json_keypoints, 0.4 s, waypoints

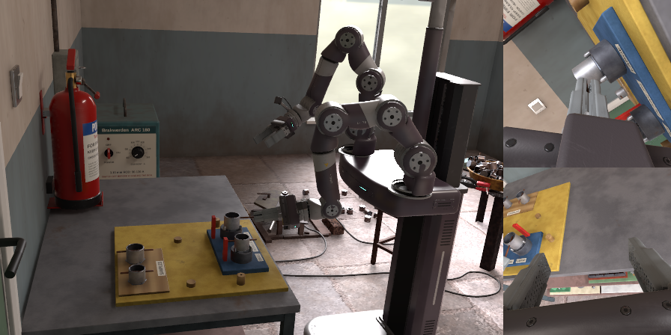R 402 -242 232, 83 20 -52, 13 -98 -17, 94. L 499 81 88, 96 -20 -19, 1 71 -71, 4. Base. Camera 920 1513 760, -25 -91 -33, -97 25 5
{"right": {"points": [302.1, -266.2, 295.0, 394.3, -186.6, 242.0, 408.9, -298.0, 222.6]}, "left": {"points": [383.6, 104.7, 111.3, 499.0, 89.3, 80.0, 498.9, 72.6, 96.6]}, "base": [0.0, 0.0, 0.000]}

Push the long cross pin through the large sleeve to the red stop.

{"right": {"points": [302.0, -266.3, 295.1, 394.1, -186.7, 242.0, 408.7, -298.1, 222.7]}, "left": {"points": [392.1, 104.9, 111.2, 507.5, 88.3, 81.3, 507.4, 74.1, 95.4]}}
